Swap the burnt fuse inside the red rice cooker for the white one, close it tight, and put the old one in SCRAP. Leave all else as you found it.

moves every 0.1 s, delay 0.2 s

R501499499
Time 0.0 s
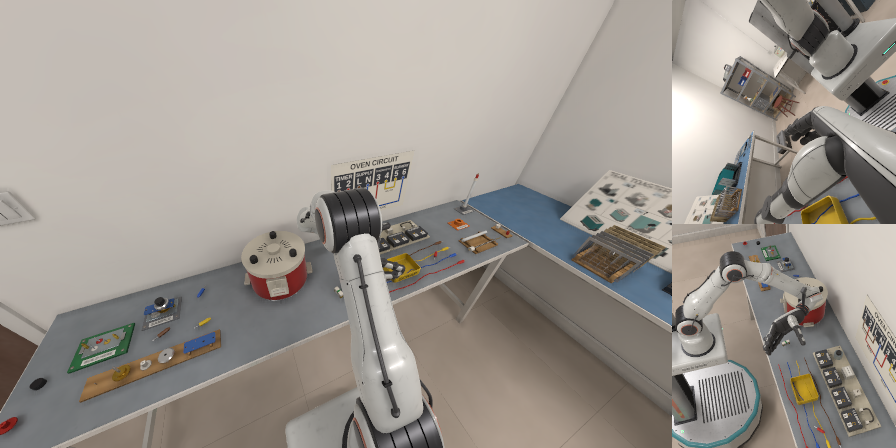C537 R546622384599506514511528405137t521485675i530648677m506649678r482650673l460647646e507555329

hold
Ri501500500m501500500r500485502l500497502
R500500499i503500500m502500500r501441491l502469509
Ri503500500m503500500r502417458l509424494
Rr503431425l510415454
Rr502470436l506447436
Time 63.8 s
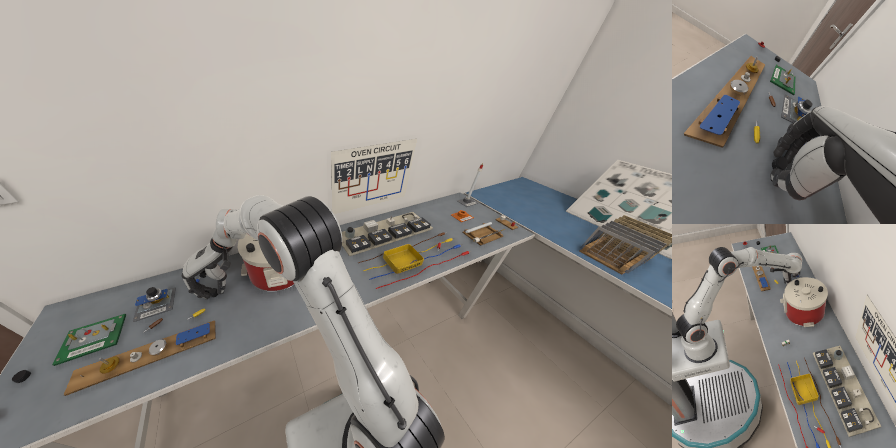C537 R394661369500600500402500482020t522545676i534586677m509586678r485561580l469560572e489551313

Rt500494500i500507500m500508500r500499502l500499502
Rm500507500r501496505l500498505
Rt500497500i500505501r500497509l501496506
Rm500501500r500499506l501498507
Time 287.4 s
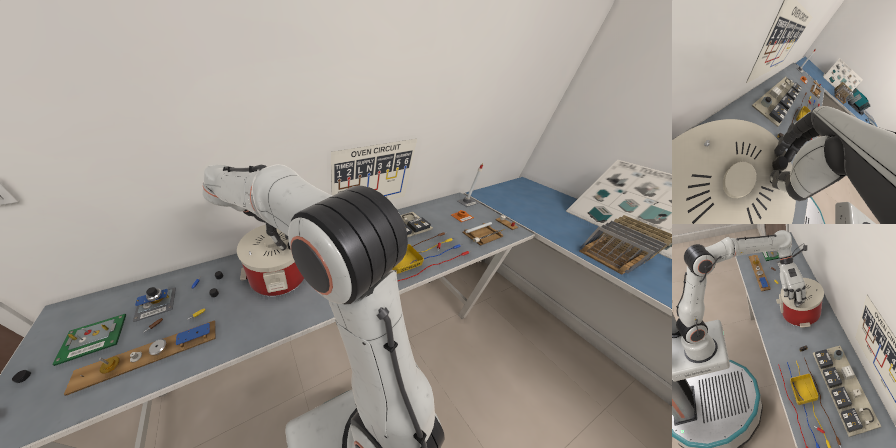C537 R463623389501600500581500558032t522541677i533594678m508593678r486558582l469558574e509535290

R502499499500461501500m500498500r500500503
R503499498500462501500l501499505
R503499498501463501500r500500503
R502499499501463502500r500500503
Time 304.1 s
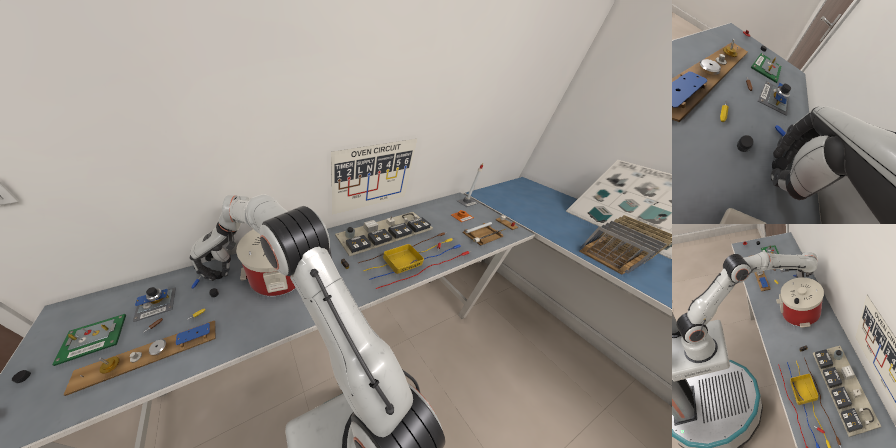C537 R390660388500600500402500482018t521546676i534584678m508585678r486559581l469559573e484562324

R502473500501497501500t501514496r500502499
R504467501502495501500i498492497m500492497
R507462503503494501500t501516495
R512454505503492502500
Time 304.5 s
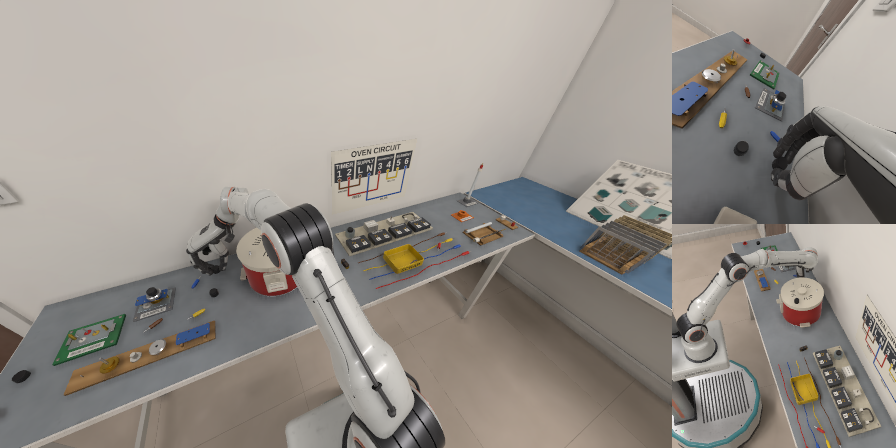C537 R391649389499600502402499478018t521546676i534584678m508585678r486561580l469560572e486559322

R517451508503490501500
R526450513502490500500
R533451518501490499500
R541455523501491499500
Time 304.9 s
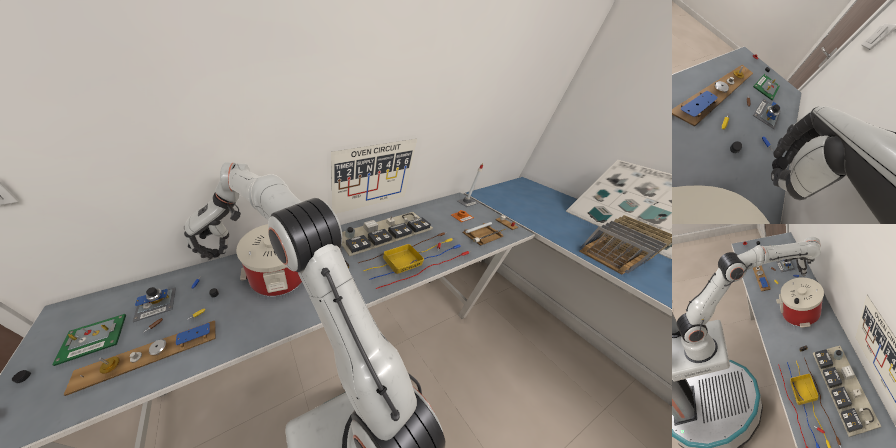C537 R398629392496600507406499465017t521546676i534584678m508585678r486561580l469560572e490556322

R546463526500492498500
R551473528498495497500
R553482529497497497500
R548492527496499498500
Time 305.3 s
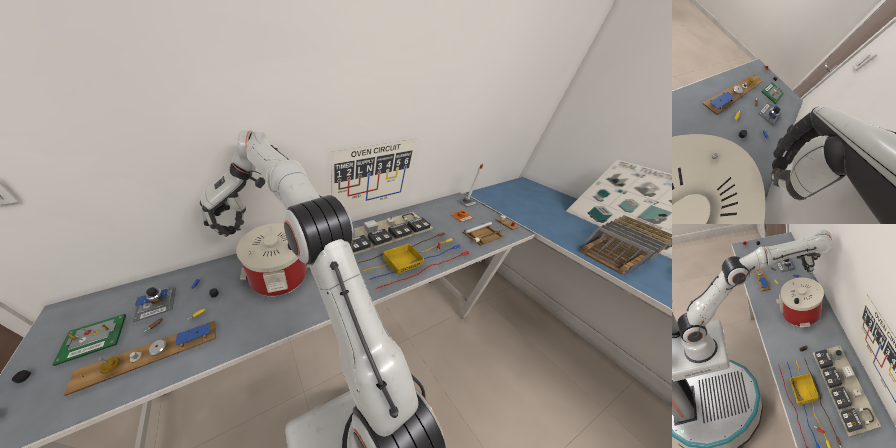C537 R416613403496600508411500455017t521546676i534584678m508585678r486561580l469560572e496559328

R542500523496501498500
R531509517496501497500
R522514512496501497500
R512514506
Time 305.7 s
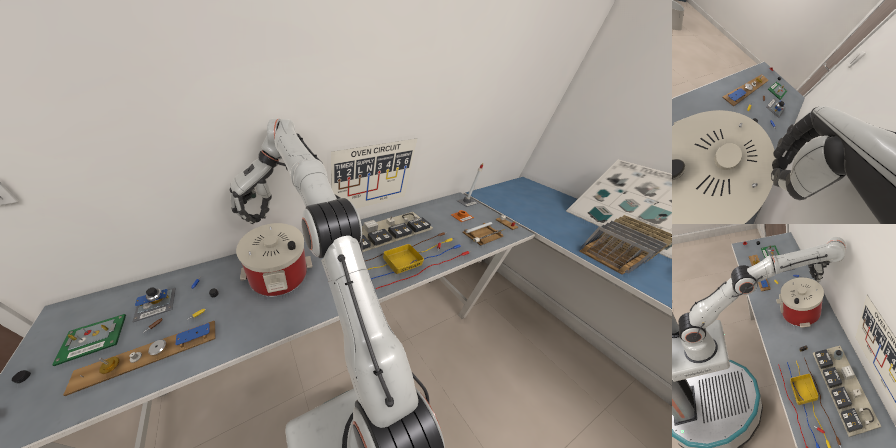C537 R432612412498600504411500454017t521546676i534584678m508585678r486561580l469560572e499564335

R506511502498500499500
hold
hold
hold
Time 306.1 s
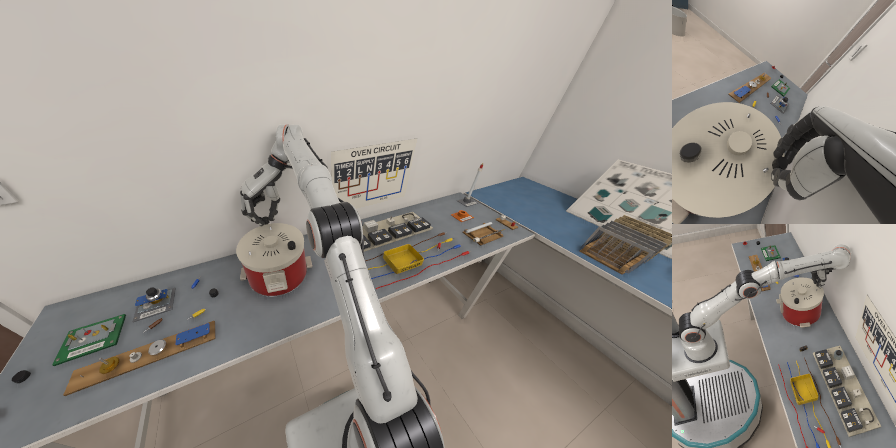C537 R437617415500600500411500455017t521546676i534584678m508585678r486561580l469560572e501569339

hold
R504500498
R507500496
R509500495
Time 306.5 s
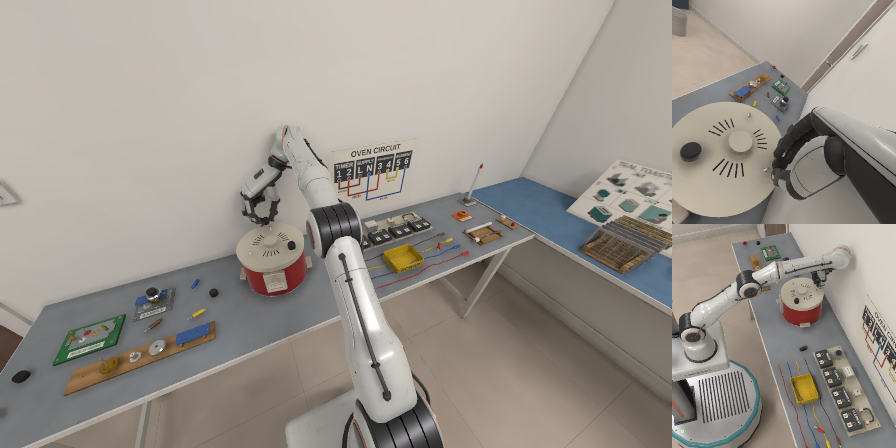C537 R437617415500600500411500454017t521546676i534584678m508585678r486561580l469560572e501569339

R510501495
R508502496
R504503497
Rm500491496
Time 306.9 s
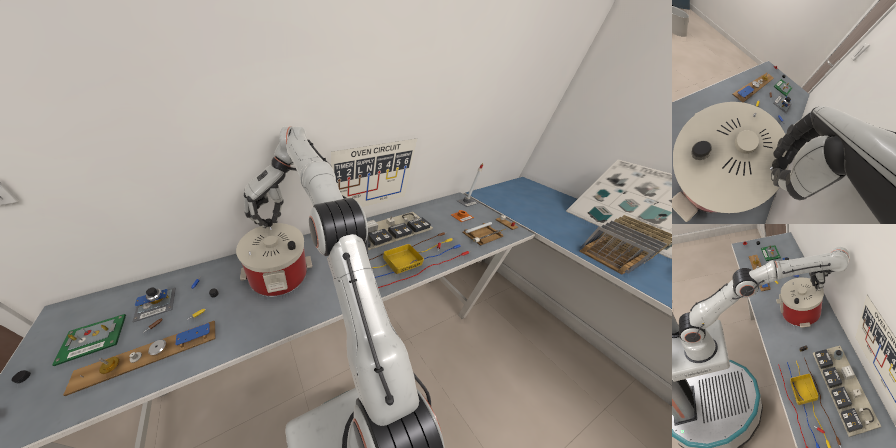C537 R440618413500600500411500455017t521546676i534584678m508585678r486561580l469560572e503565337

R501500500
hold
hold
hold
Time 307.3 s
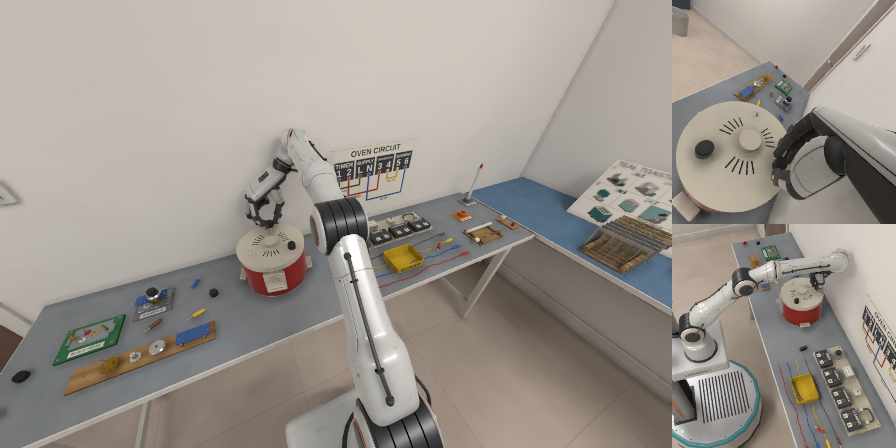C537 R440619413500600500411500455017t521546676i534584678m509585677r486561580l469560572e503564336

R501501499
R501503499
R501503499
R501503499
R501504499
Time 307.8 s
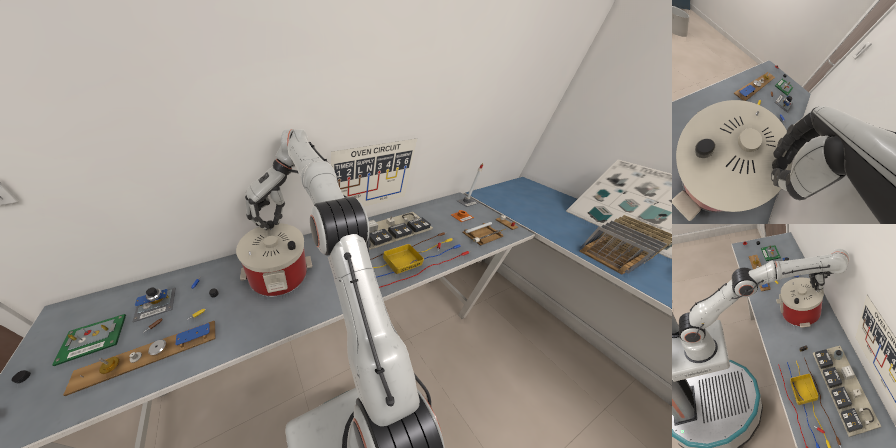C537 R441620413500600500411500455017t521546676i534584678m509585677r486561580l469560572e503564336

R501499499
hold
hold
hold
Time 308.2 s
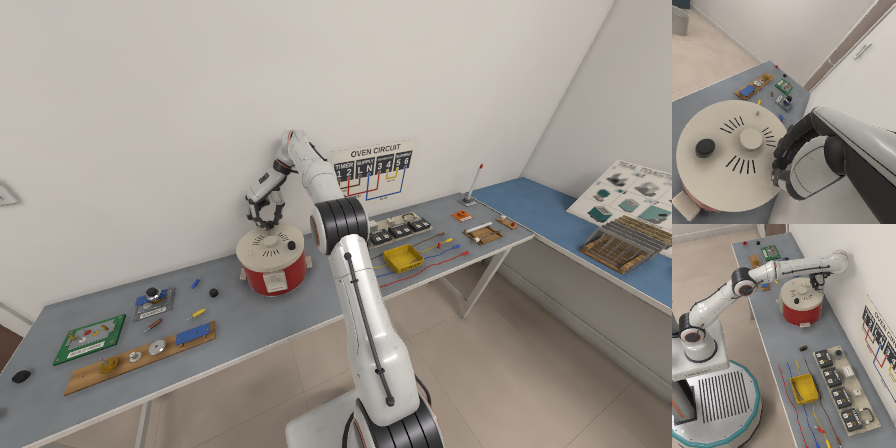C537 R441620413500600500411500455017t521546676i534584678m509585677r486561580l469560572e503564336

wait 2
R500500500
R499501501
R499501500
R499501498
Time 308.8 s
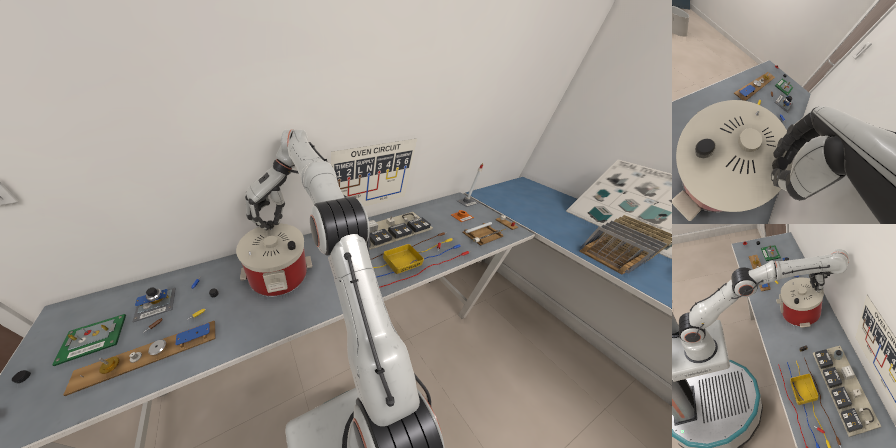C537 R440620413500600500411500455017t521546676i534584678m509585677r486561580l469560572e503564336

R500499497
R501498497
R503498498
hold
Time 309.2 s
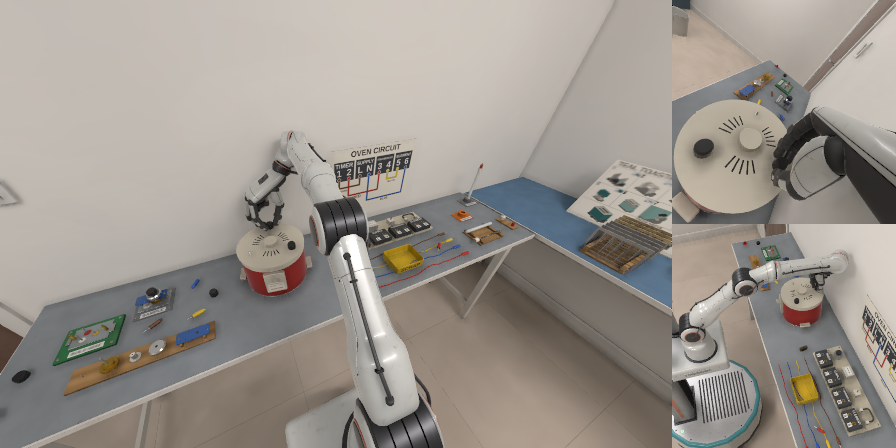C537 R440620413500600500411500455018t521546676i534584678m509585677r486561580l469560572e503564336

R503499500
hold
R503499501
R502499502
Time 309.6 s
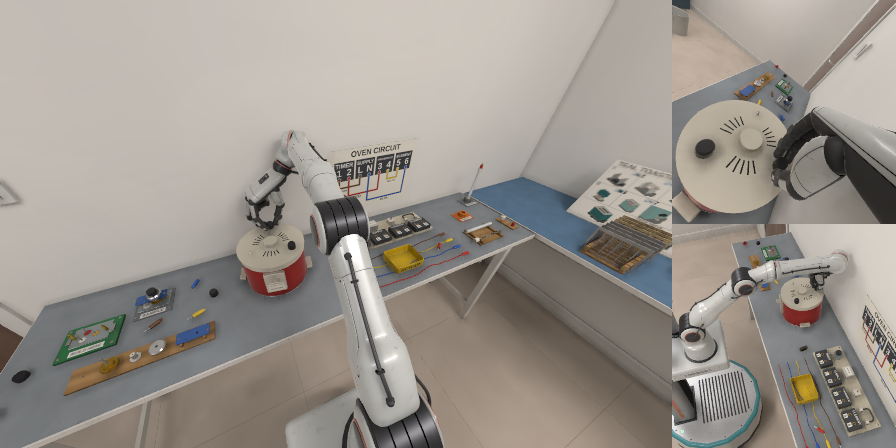C537 R441620413500600500411500455017t521546676i534584678m509585677r486561580l469560572e503564336

R501500502
R500500502
R500499501
R499499500
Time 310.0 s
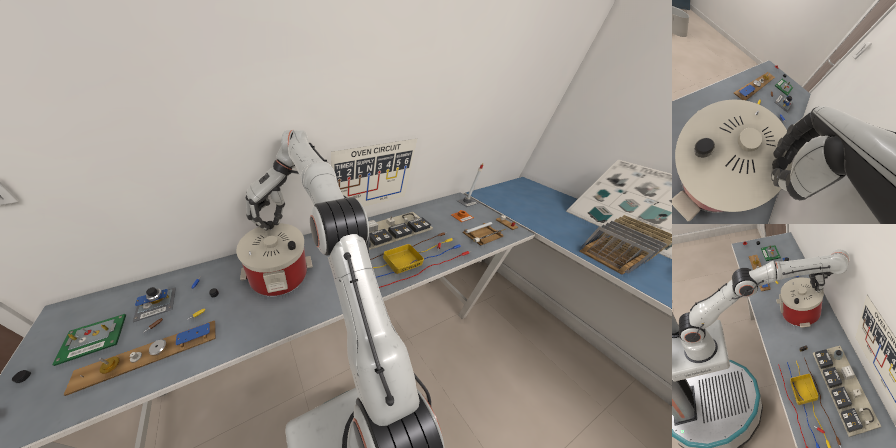C537 R440620413500600500411500455017t521546676i534584678m509585677r486561580l469560572e503565337

R499499499
R499499499
R500499498
R501499498
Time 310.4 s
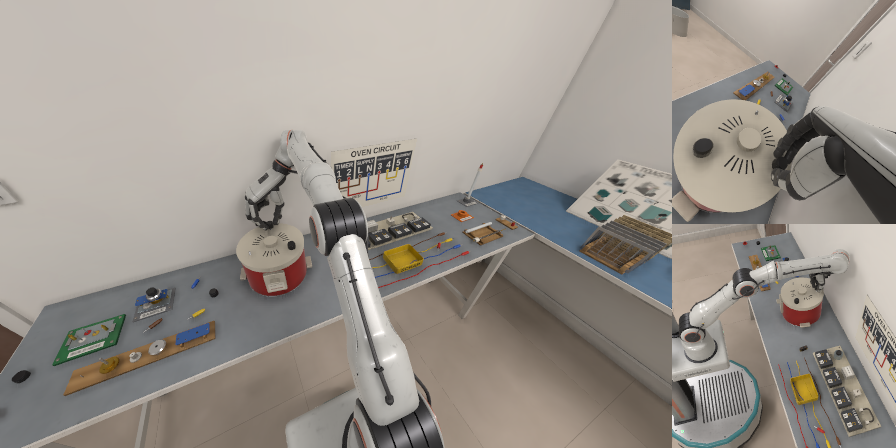C537 R440620413500600500411500455018t521546676i534584678m509585677r486561580l469560572e503565337

R502499499
R502499499
R502499499
hold
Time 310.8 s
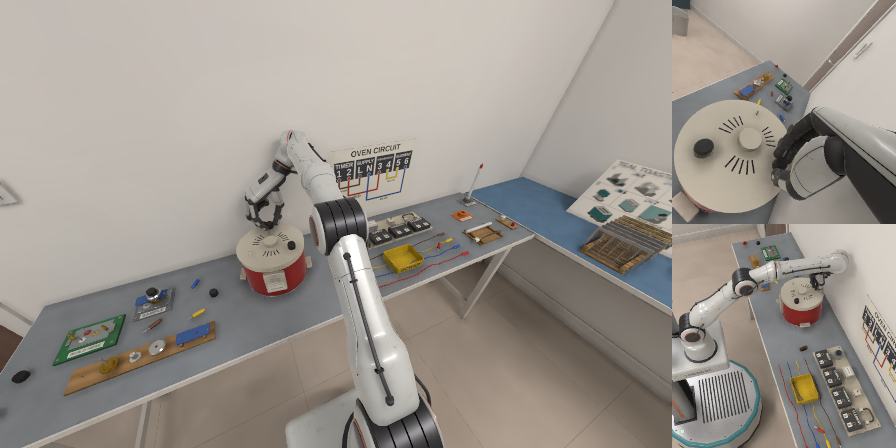C537 R440620413500600500411500455018t521546676i534584678m509585677r486561580l469560572e503564336

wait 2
R501500499
R501502499
R501503499
R501504499
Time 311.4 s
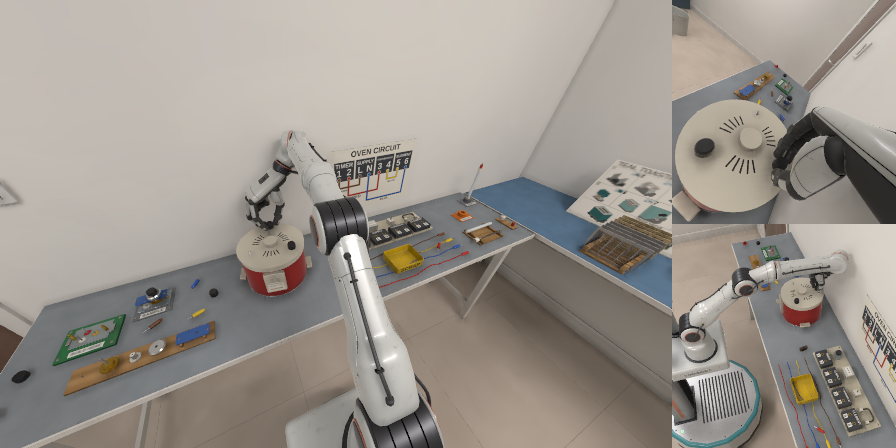C537 R440620413500600500411500455018t521546676i534584678m509585677r486561580l469560572e503564336

R501504499
R501504499
R501503499
R501499499
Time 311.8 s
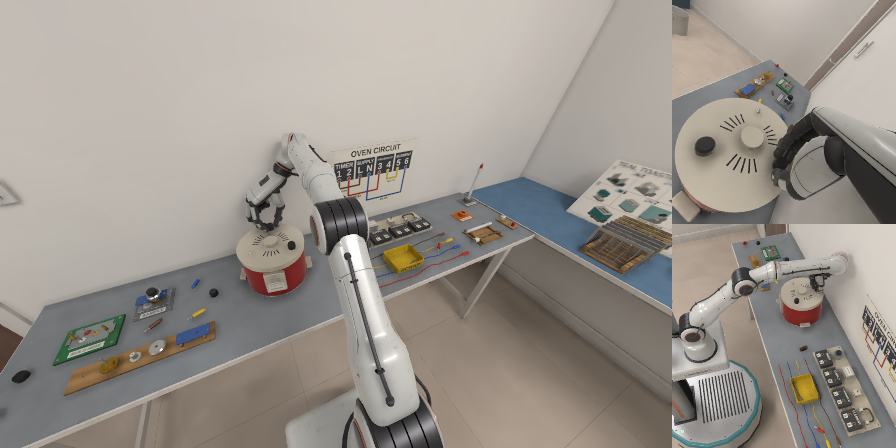C537 R440622413500600500411500455017t521546676i534584678m509585677r486561580l469560572e503564336

hold
hold
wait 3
R501499499500508500500
R501499499500518500500t500515496i499493498
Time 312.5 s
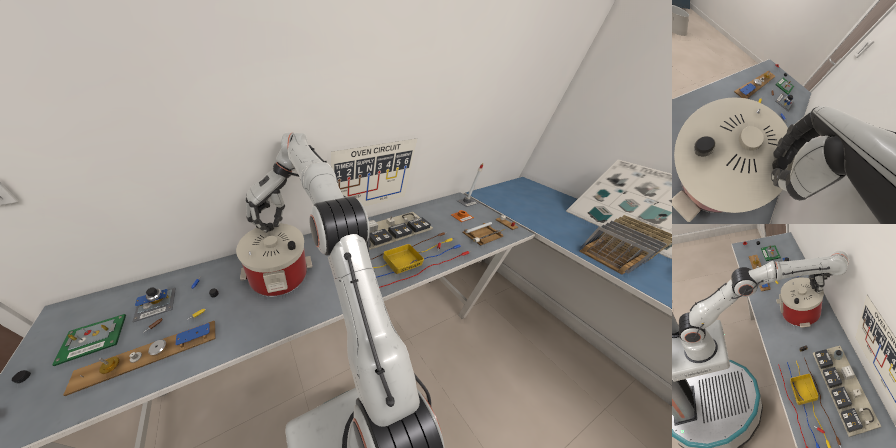C537 R440622413500600500411500455017t521546676i534584678m509585677r486561580l469560572e503564336

R501499499501527500500
R501499499501534500500
R501499499501537500500
R501499499501539500500t502514496i499495498
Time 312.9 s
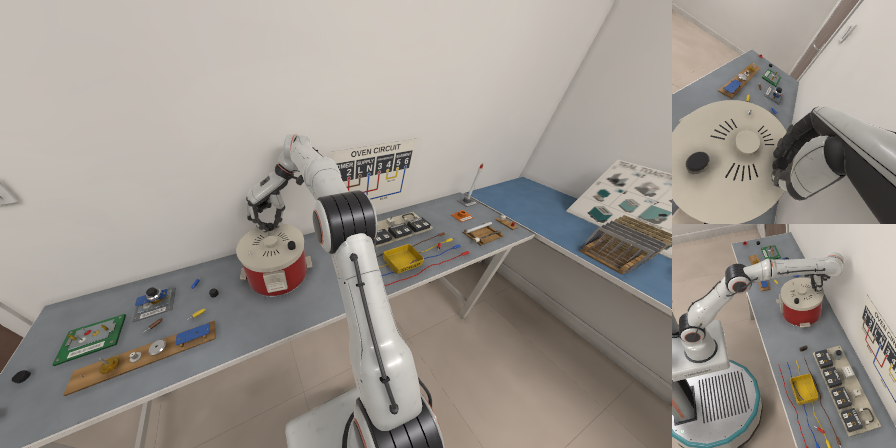C537 R440622413500600499403500477017t520546676i534584678m509585677r486561580l469560572e506556329

R500499498502538500500
R500499498502536500500
R500499498502533500500i499495499m500492497
R500500499502531499500
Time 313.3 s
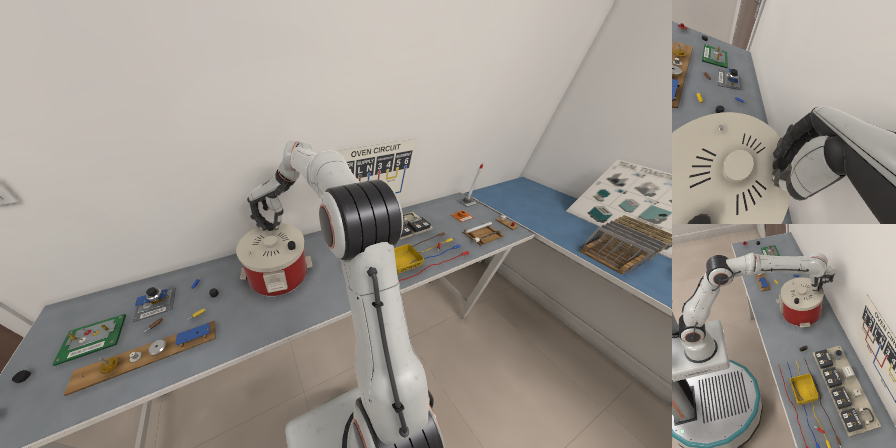C537 R440622413500600499408501539017t519546676i534583677m509585677r486561580l469560572e511541310

R500500499502528499500
R500500499501526499500
R500500499501524499500
R500500499501524499500t503513496
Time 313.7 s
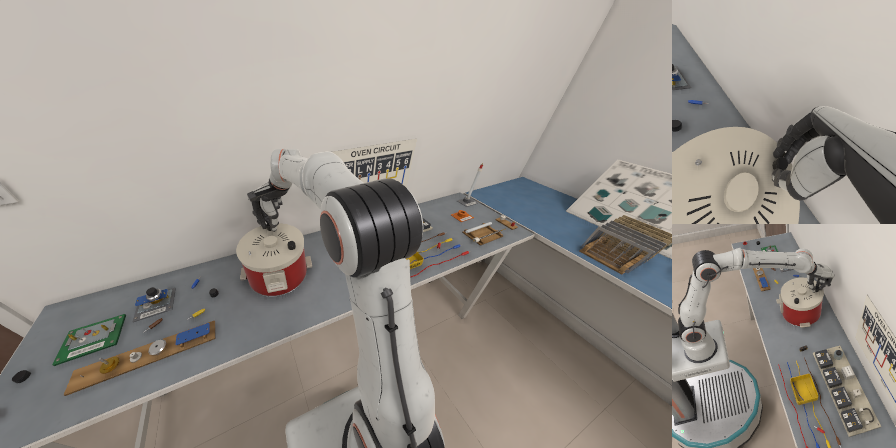C537 R440622413500600499430500571017t520546676i534583678m509585677r486561580l469560572e511538302

R500500499501524499500
R500500499501524499500
R500500499501527499500
R500499500500530499500
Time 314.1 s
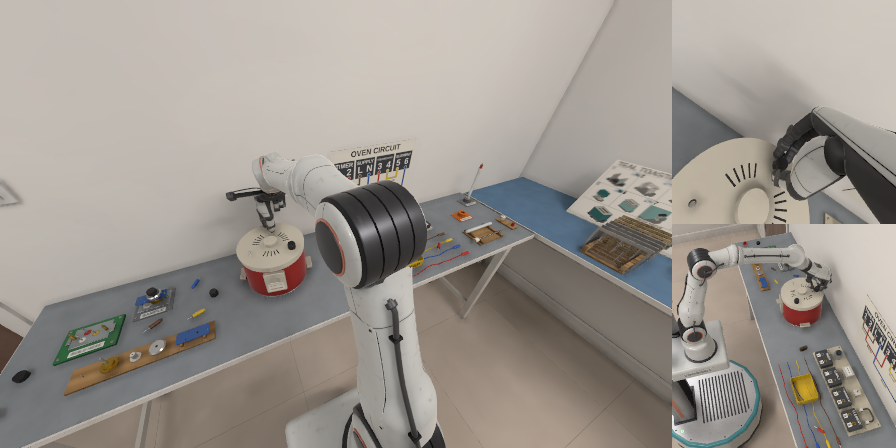C537 R439622413499600499464500593018t520546676i534583678m509585677r486561580l469560572e510537298

R500499500500534498500
R500499500501536498500
R499499500501537498500
R500499501500538499500
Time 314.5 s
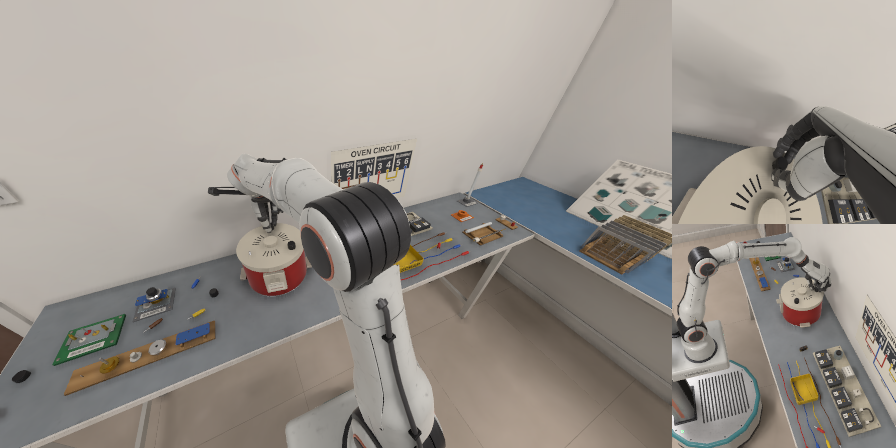C537 R439622413499600499503501600018t521546676i534583678m509585677r486561580l469560572e505538299

R500499501500538499500
R500499501500538499500t504514496
R500498501500531499500
R500499500499523499500t503512497i499497499m499494497
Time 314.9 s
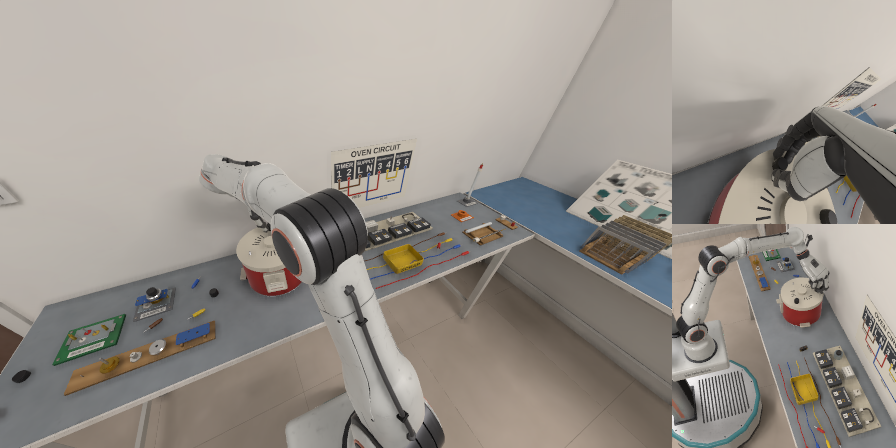C537 R439622413499600500556500583018t520545676i534583678m509585677r486561580l469560572e495545307

R500499500499512499500t501504499i500499500m500497499
Rt500499500i500501500m501500500
R500498500t500499500i500501500m501501500
R500499500500497500500t500498500i500502500m500502500
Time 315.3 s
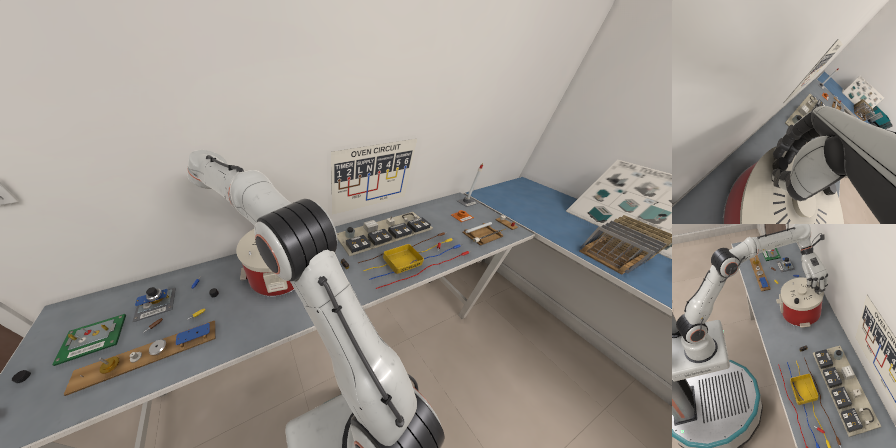C537 R440622413500600500581500559018t520545676i534583678m508585677r486561580l469560572e487553314

R501499499500490500500t500498500i500502500
R502499498500483500500t501495500i500506500m500505500r500499501l500499501
R503498498500475500500i500508500m500506500r500497504l501497504
R502498499500467501500t501498501r500498504l502496506
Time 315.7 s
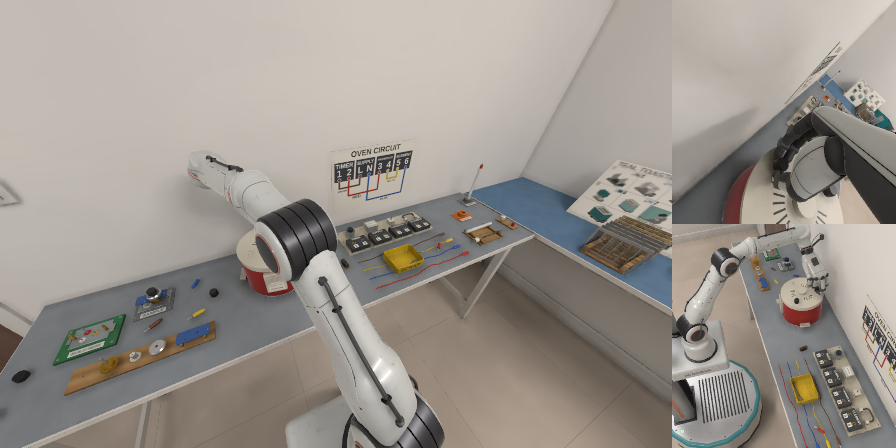C537 R439622413500600500577500563023t520543676i534585678m509588678r486561580l469560572e488552313

R502498499500463501500m500501500r500498509l500499506
R502498498500462501500i499501500l500499504
R502499499500462502500r500500505
R502498499500463502500r500500503l501500502
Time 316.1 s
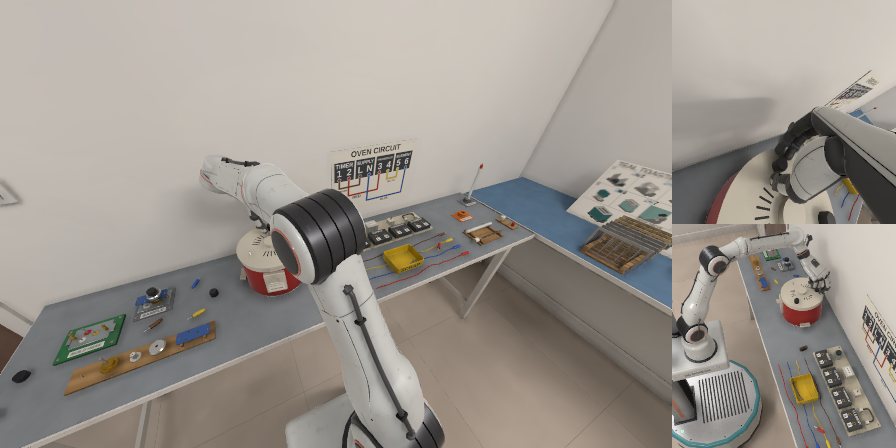C537 R440622413501600499542500591033t521539677i534593678m509594678r486558586l469556578e497543305

R502498499501465502500r500500503l501500502
R502498499501469502500t501500500l501500502
R502498500500472502500r500499502l500500503
R502498500500475502500l500500502
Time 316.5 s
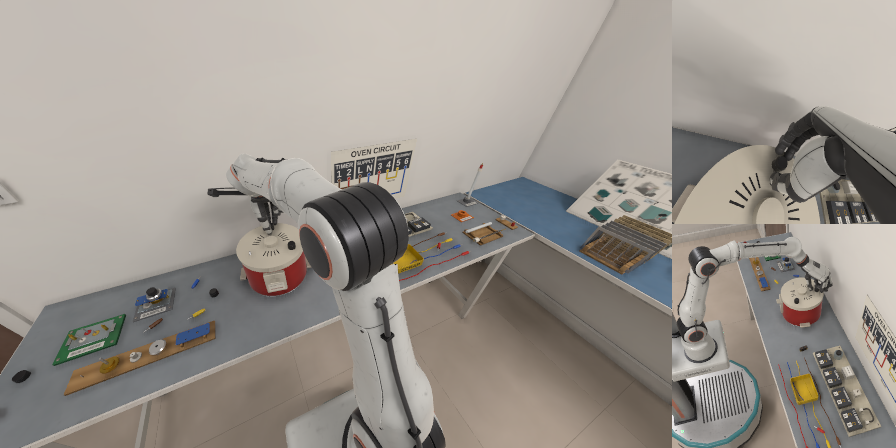C537 R440622413501600499488501599033t521539677i533593678m509593678r486558592l469556581e507538299

R502498500500476502500
R502498500500476501500l501500501
R501499500500476501500
R501499500499476502500
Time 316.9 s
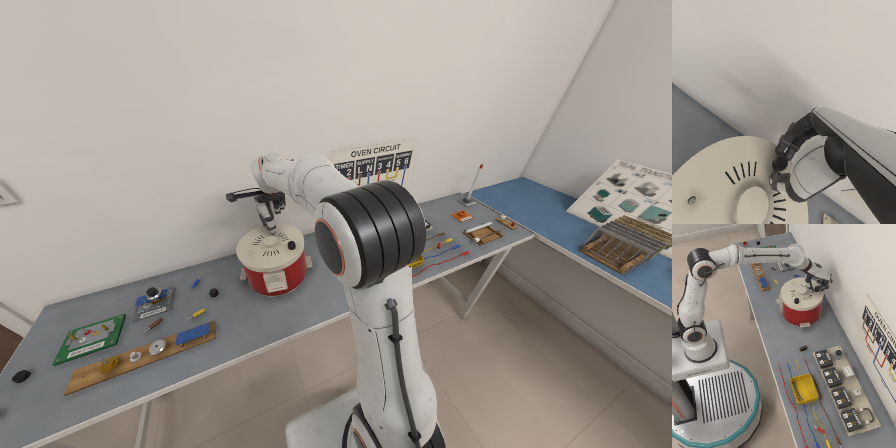C537 R440622413501600500451501587033t521539677i533593678m509593678r486557594l469556584e511537299

R501499500499474502500
R501498500500472502500
R501498500499469501500
R501498500499466501500
